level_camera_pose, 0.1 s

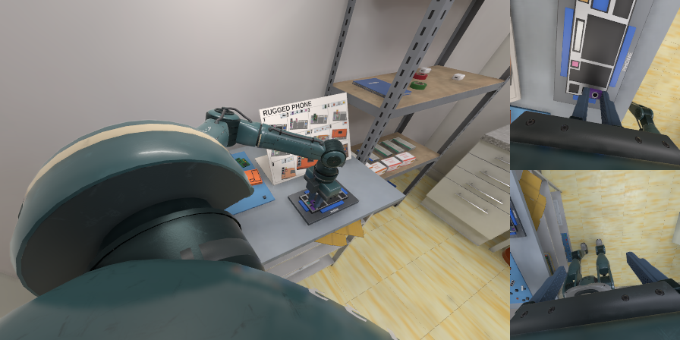R 322 193 -36, 0 100 0, 53 0 -85, 110. L 206 514 394, -1 100 0, 42 0 -91, 21. Base. Head 58 43. Camera 563, 0 68 73, 100 0 0
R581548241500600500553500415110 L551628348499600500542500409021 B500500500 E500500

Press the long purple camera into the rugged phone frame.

L551628348499600500542500409000
